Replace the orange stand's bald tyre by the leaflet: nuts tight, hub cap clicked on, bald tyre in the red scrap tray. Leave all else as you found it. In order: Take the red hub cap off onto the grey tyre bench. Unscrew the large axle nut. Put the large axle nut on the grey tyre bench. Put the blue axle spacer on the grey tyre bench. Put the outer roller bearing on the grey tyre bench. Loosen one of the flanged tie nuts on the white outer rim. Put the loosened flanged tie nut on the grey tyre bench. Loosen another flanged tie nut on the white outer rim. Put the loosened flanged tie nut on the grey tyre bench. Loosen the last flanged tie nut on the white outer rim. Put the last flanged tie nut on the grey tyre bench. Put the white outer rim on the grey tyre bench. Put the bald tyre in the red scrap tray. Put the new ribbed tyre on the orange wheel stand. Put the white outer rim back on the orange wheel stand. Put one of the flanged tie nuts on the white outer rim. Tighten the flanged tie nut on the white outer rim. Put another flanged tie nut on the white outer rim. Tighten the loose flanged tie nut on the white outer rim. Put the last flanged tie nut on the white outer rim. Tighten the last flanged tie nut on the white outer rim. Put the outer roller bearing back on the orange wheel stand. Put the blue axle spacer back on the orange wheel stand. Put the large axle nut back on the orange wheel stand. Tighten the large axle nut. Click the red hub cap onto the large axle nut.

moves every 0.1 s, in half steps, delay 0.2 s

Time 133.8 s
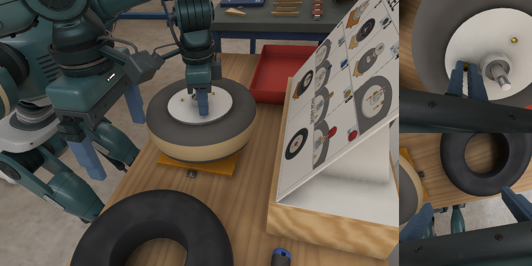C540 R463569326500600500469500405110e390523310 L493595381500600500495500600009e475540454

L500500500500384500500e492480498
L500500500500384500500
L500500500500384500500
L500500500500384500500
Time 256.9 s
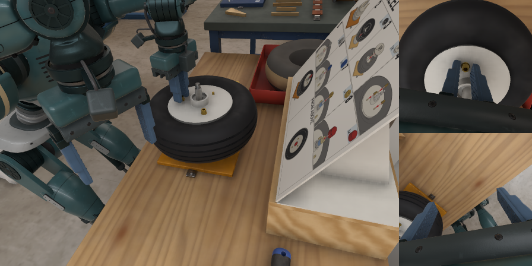C540 R462571323500600500426500433097e390530306 L479594396501600500550500587018e482550470

L500500500499384502500
L500500500500384500500
L499500502500384500500
L500500500500382500500
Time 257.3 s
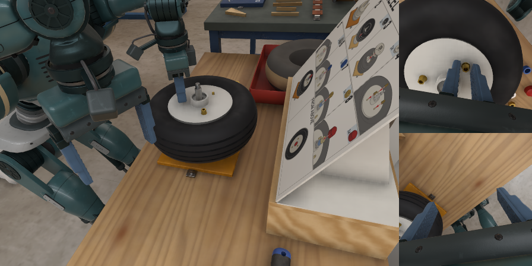C540 R462571323500600500426500433097e390530306 L479594396501600500462500593018e482547471

L500500500500382500500
L500500500500384500500
L500500500500386500500e495480504
L500500500500384500500
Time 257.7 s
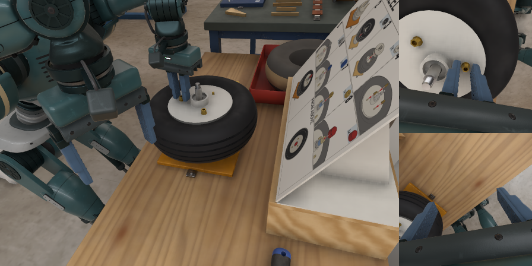C540 R462571323500600500426500433097e390530306 L479594396501600500410501543018e481545471

L500498500500382500500
L500500500500382500500
L500500500500384500500
L500500500500384500500
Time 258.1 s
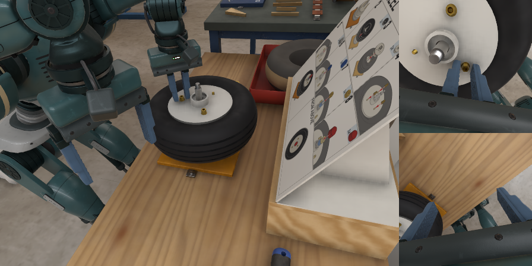C540 R462571323500600500426500433097e390530306 L479594396501600500412500452018e480541471

L500500500500384500500
L500500500500384500500
L500500500500384500500
L500500500500384500500
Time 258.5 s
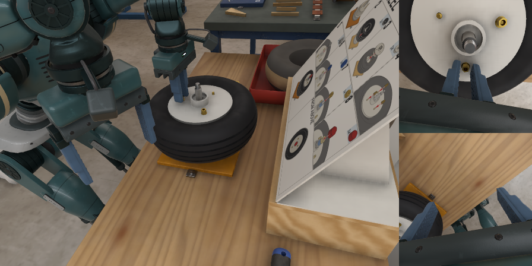C540 R462571323500600500426500433097e390530306 L479594396501600500466500406018e479539471

L500500500500384500500e489474499
L500500500500382500500
L500498500500384500500
L500498500500384500500
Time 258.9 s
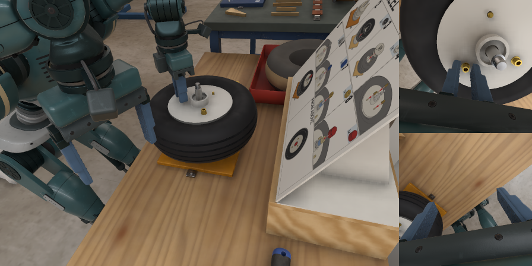C540 R462572323500600500426500433097e390530306 L479594396501600500547499412018e478534471

L500500500500392500482
L500500500500428500500
hold
hold
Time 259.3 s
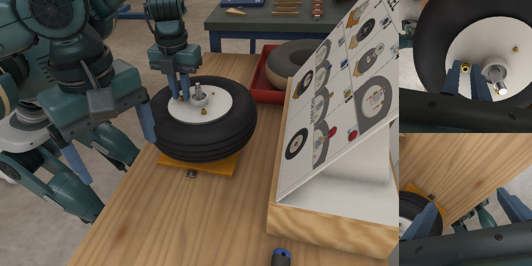C540 R462571323500600500426500433097e390530306 L479594396501600500596499471013e476529471

L500500500500500500500
hold
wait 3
L500500500500534500500
L500500500500572500500
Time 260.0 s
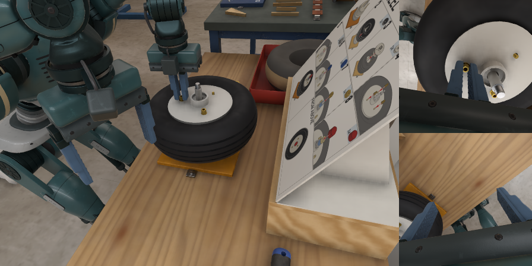C540 R462571323500600500426500433097e390530306 L479594396501600500597499476010e475529470

L500500500500598500500
L500500500500610500500
L500500500500614500500
L500500500500616500500
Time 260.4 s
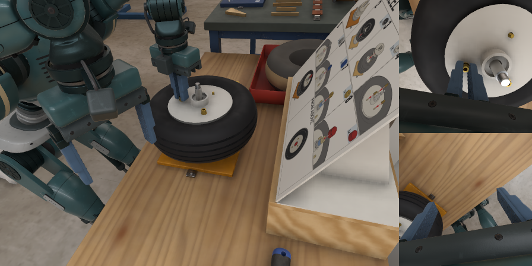C540 R462571323500600500426500433097e390530306 L479594396501600500572499431009e477532471

L500500500500616500500
L500500500500616500500e506516501
L500500500500616500500
L500500500500616500500
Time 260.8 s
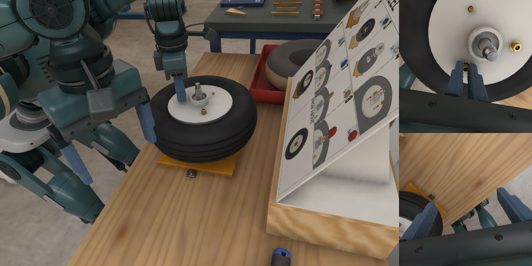C540 R462571323500600500426500433097e390530306 L479594396501600500487500401009e479537471

L499500502500618500500
L499500502500618500500
L499500502500616500500
L499500502500616500500
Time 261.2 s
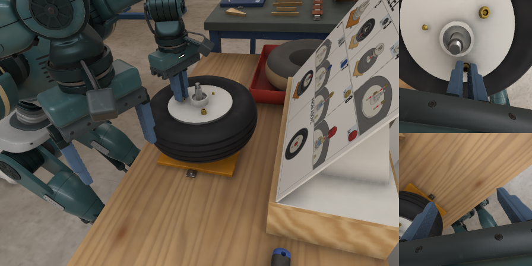C540 R462571323500600500426500433097e390530306 L479594396501600500423500436009e480540471

L499500502500616500500e503510499
L499500502500616500500
L499500502500616500500
L500500500500618500500
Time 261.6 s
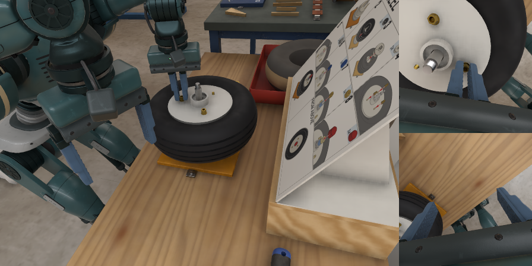C540 R462571323500600500426500433097e390530306 L479594396501600499401501513009e481544471

L500500500500616500500
L500500500500616500500
L502500501500616500500
L502500501501616498500
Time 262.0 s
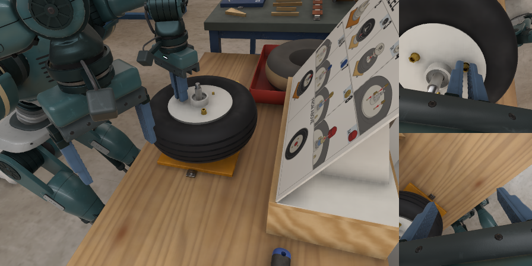C540 R462571323500600500426500433097e390530306 L479594396500600499443501582009e482547471

L502500501501616498500e501506498
L500500500500618500500
L500500500500616500500
L500500500500608500510
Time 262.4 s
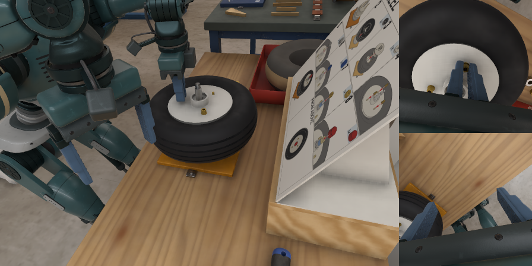C540 R462571323500600500426500433097e390530306 L479594396500600500523500597009e482549471

L500500500500570500509
L500500500500522500500
L500500500500470500500
L500500500500432500500
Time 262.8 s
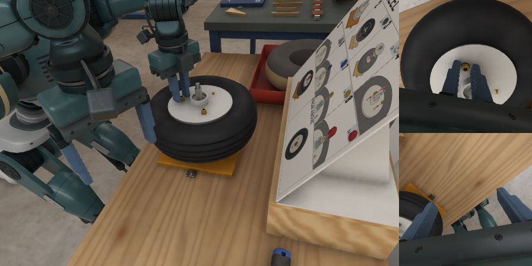C540 R462571323500600500426500433097e390530306 L479594396500600500575500566018e482551470

L500500500500406500500e498486504
L500500500500392500500
L500500500500386500500
L500500500500384500500
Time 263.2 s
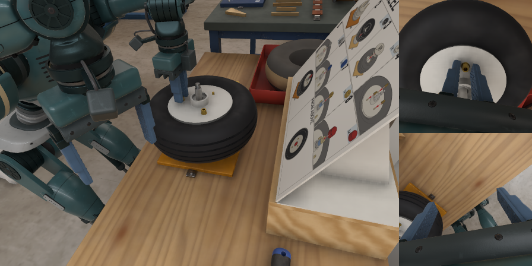C540 R462571323500600500426500433097e390530306 L479594396500600500533500594018e482550470

L500500500500382500500
L500500500500384500500
L500500500500384500500
L500500500500382500500
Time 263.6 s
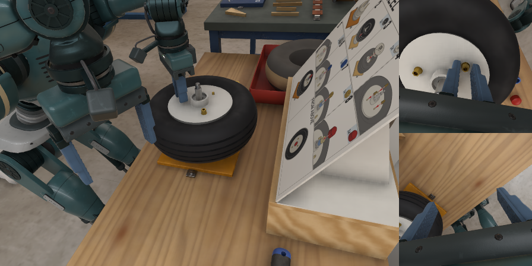C540 R462571323500600500426500433097e390530306 L479594396501600500452500588018e482547471

L500500500500384500500
L500500500500384500500e495480504
L500500500500384500500
L500500500500384500500
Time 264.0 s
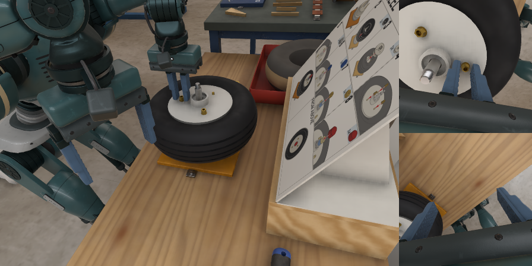C540 R462571323500600500426500433097e390530306 L479594396501600500403501524018e481545471

L500500500500384500500
L500500500500384500500
L500500500500384500500
L500500500500382500500
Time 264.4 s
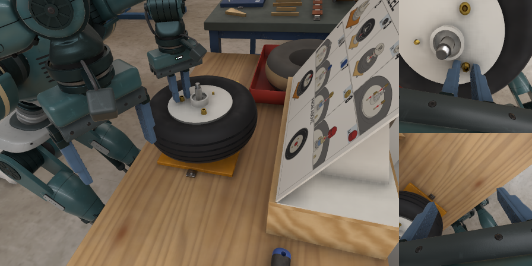C540 R462571323500600500426500433097e390530306 L479594396501600500423500436018e480541471

L500498500500384500500
L500500500500384500500
L500500500500384500500
L500500500500384500500e491474500
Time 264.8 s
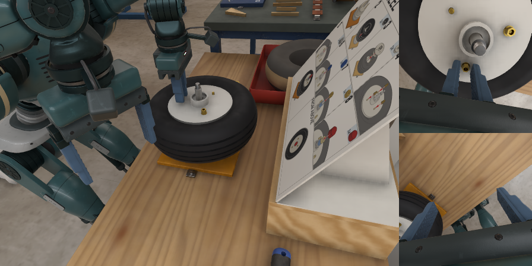C540 R462571323500600500426500433097e390530306 L479594396501600500486500401018e479538471

L500500500500384500500
L500500500500382500500
L500500500500382500500
L500500500500390500482
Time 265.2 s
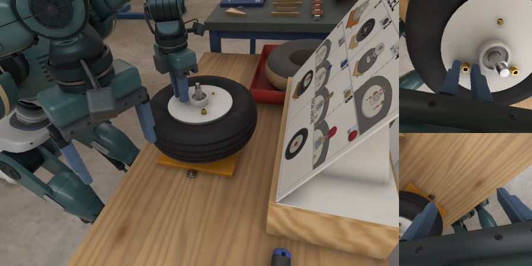C540 R462571323500600500426500433097e390530306 L479594396501600500572499431018e477532471

L500500500500430500500
L500500500499472502500
hold
L500500500500500500500
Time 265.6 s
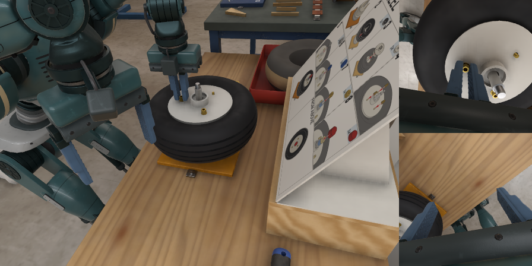C540 R462571323500600500426500433097e390530306 L479594396501600500597499476009e476529471

hold
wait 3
L500500500500526500500
L500500500500554500500
L500500500500582500500
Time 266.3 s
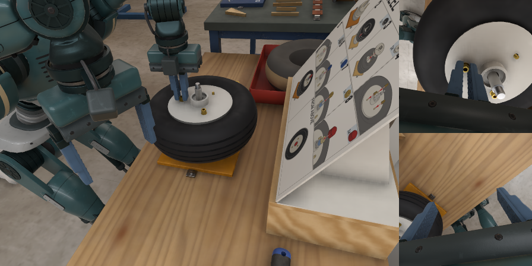C540 R462571323500600500426500433097e390530306 L479594396500600500597499475009e476529471

L500500500500602500500
L500500500500614500500
L500500500500616500500
L500500500500616500500
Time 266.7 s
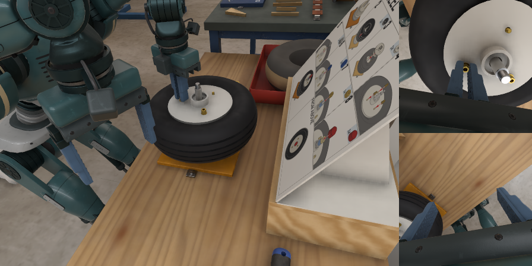C540 R462571323500600500426500433097e390530306 L479594396500600500563500423009e477533471

L500500500500616500500
L500500500500616500500e504512502
L500500500500616500500
L499500502500616500500
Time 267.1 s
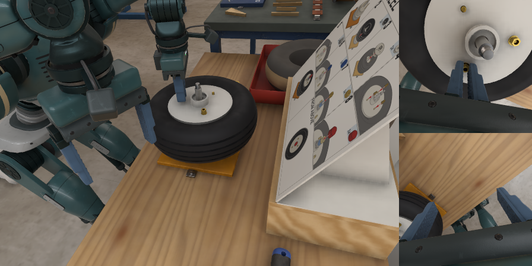C540 R462571323500600500426500433097e390530306 L479594396500600500475500403009e479538471

L499500502500618500500
L499500502500618500500
L499500502500616500500
L499500502500616500500
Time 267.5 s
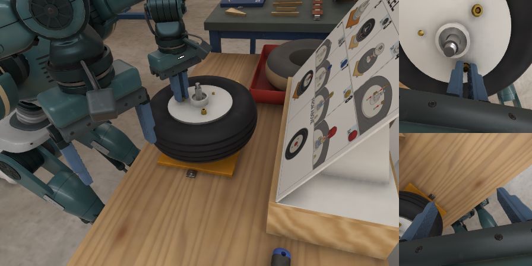C540 R462571323500600500426500433097e390530306 L479594396501600500411501454009e480542471

L499500502499616502500
L499500502499616502500
L499500502500616500500e502508501
L501500503500616500500
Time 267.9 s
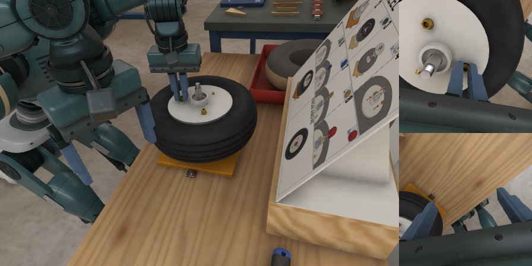C540 R462571323500600500426500433097e390530306 L479594396500600500406500534009e481546471

L502500501500618500500
L502500501500616500500
L502500501500616500500
L502500501500616500500
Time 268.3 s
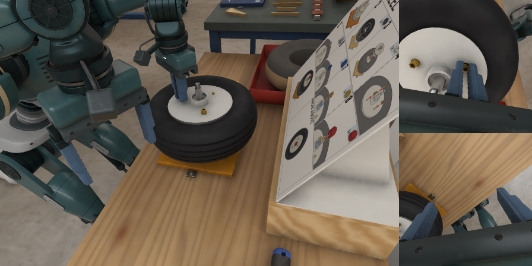C540 R462571323500600500426500433097e390530306 L479594396500600500454500589009e482547471

L502500501500616500500
L502500501500616500500
L500500500500608500510
L500500500498570499509e500496500
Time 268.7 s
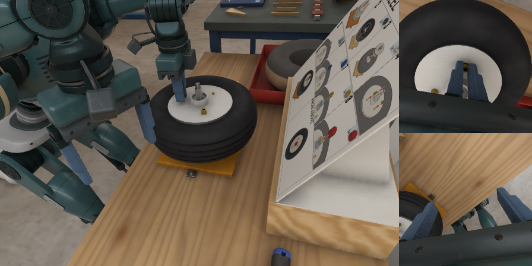C540 R462571323500600500426500433097e390530306 L479594396500600500534500594009e482550470

L500500500500524500500
L500498500500482500500
L500500500500452500500
L500500500500420500500
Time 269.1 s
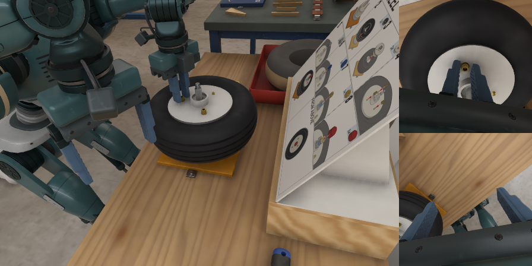C540 R462571323500600500426500433097e390530306 L479594396500600500568500574018e482550471

L500500500500398500500
L500500500500386500500
L500500500500384500500
L500500500500384500500
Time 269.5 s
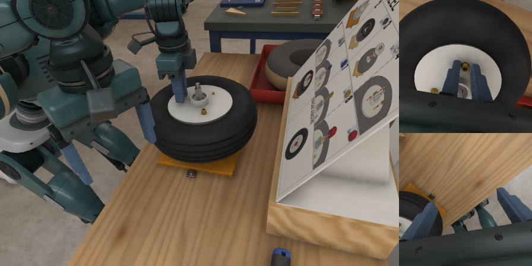C540 R462571323500600500426500433097e390530306 L479594396501600500514500599018e482549471

L500500500500384500500
L500500500500382500500
L500500500500384500500
L500500500500384500500
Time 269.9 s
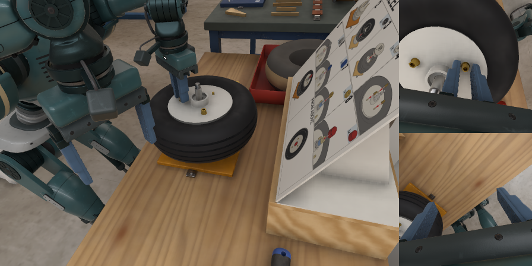C540 R462571323500600500426500433097e390530306 L479594396501600500428500569018e481546471

L500500500500384500500
L500500500500382500500
L500500500500384500500e495478502
L500500500500384500500
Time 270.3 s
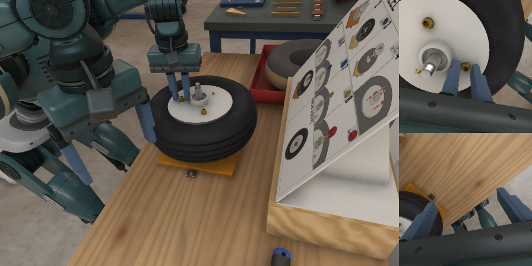C540 R462571323500600500426500433097e390530306 L479594396500600500400500493018e481544471

L500498500500384500500
L500500500500384500500
L500500500500382500500
L500500500500384500500
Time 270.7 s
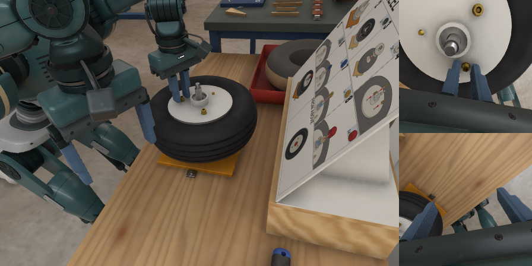C540 R462571323500600500426500433097e390530306 L479594396500600500438500422018e480540471

L500500500500384500500
L500500500500384500500
L500500500500384500500
L500500500500384500500
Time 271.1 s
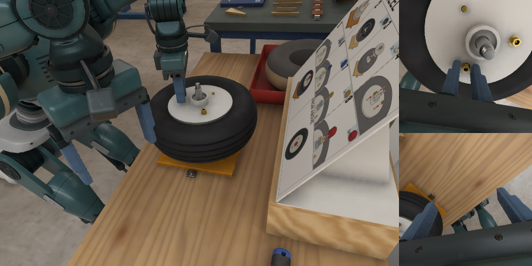C540 R462571323500600500426500433097e390530306 L479594396501600499517499401018e479537471

L500500500502384501500
L500500500502382501500
L500500500500390500482
L500500500500430500500
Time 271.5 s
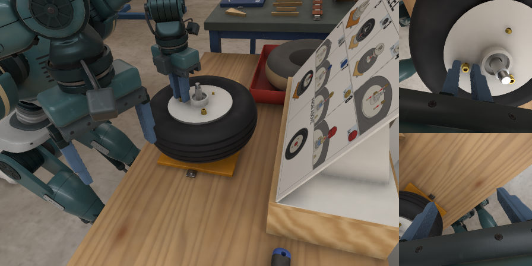C540 R462571323500600500426500433097e390530306 L479594396500600500578500438018e478533471

L500500500500472500500
hold
hold
L500500500500540500500
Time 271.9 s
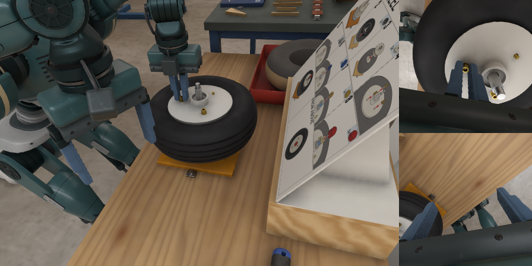C540 R462571323500600500426500433097e390530306 L479594396500600500597500476010e476531471

L500500500500580500500e504510500
L500500500500604500500
L500500500500612500500
L500500500500616500500
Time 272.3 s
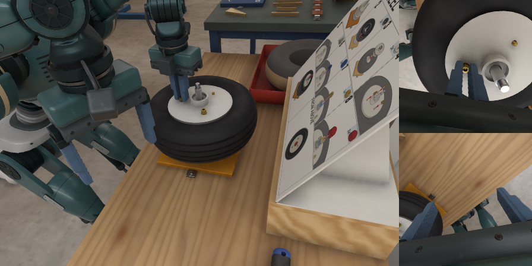C540 R462571323500600500426500433097e390530306 L479594396501600500582500443010e477532471

L498500499500616500500
L498500499500616500500
L500500500499616502500
L499500502499616502500
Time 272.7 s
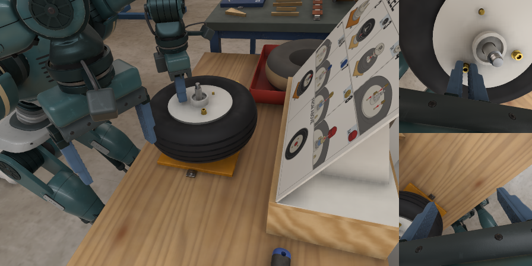C540 R462571323500600500426500433097e390530306 L480594396501600500513500401010e479536471

L499500502500616500500
L499500502500616500500
L499500502500616500500e503510499
L499500502500616500500
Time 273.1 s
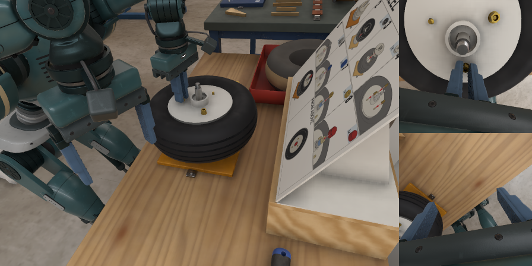C540 R462571323500600500426500433097e390530306 L479594396501600500436500424010e480541471

L499500502500616500500
L499500502500616500500
L499500502500618500500
L501500503500616500500
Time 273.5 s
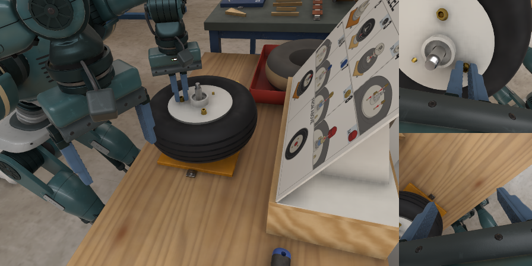C540 R462571323500600500426500433097e390530306 L479594396500600499400500497010e481544471

L501500503500616500500
L501500503500616500500
L501500503501616498500
L502500501501616498500e501506498
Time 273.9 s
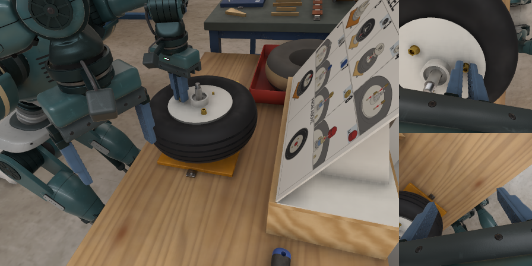C540 R462571323500600500426501433097e390530306 L479594396500600499439500579010e482548471

L502500501500616500500
L502500501500616500500
L502500501500616500500
L502500501500616500500
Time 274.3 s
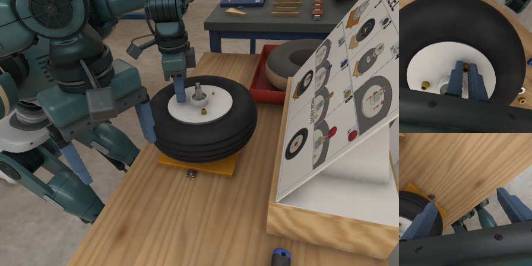C540 R462571323500600500426500433097e390530306 L479595396500600500507500600010e482549471

L502500501498610499500
L500500500498572499500
hold
hold
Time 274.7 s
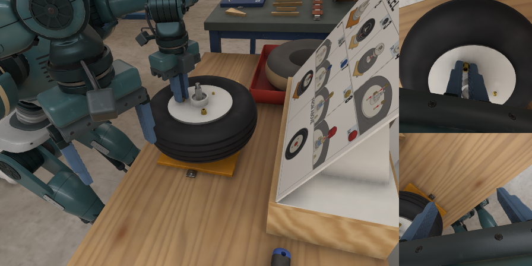C540 R462571323500600500426500433097e390530306 L479595396500600499577500564010e482552471

hold
L500500500500544500500
L500500500500580500500
L500500500500562500500
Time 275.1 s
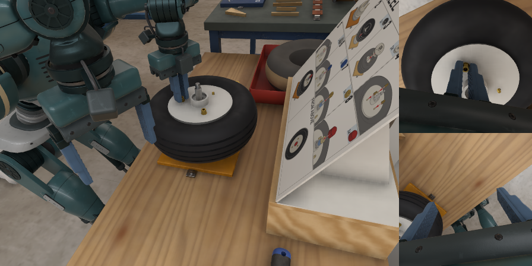C540 R462571323500600500426500433097e390530306 L479595396500600499580500560010e482552470

L500500500501524498500
hold
L500500500500500500500
L500500500500500500510
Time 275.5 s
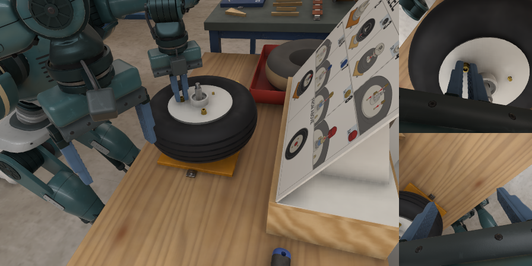C540 R462571323500600500426500433097e390530306 L479595396501600500596499528009e482553470

L500500500500500500509
hold
hold
L500500500500496500500e499492502
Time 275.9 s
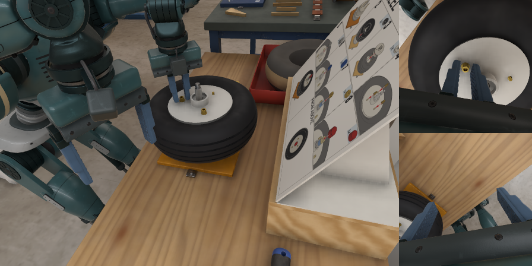C540 R462571323500600500426500433097e390530306 L479595396501600500596499527018e482553470

L500500500500476500500
L500498500500450500500
L500500500499420502500
L500500500500398500500
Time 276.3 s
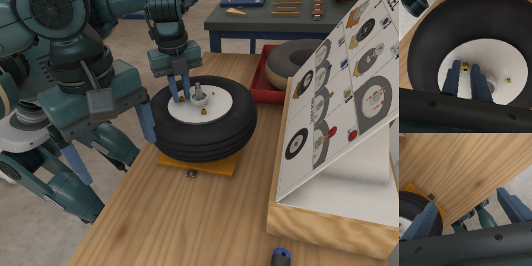C540 R462571323500600500426500433097e390530306 L479594396501600500592499538018e482551470

L500500500500386500500
L500500500500392500500
L500500500500430500500
hold
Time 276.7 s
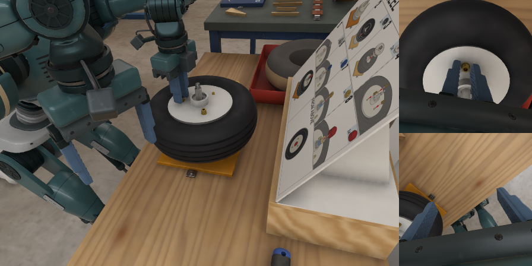C540 R462571323500600500426500433097e390530306 L479594396501600500536500593018e482550471

L500500500
L500500500500500500482
hold
L500500500
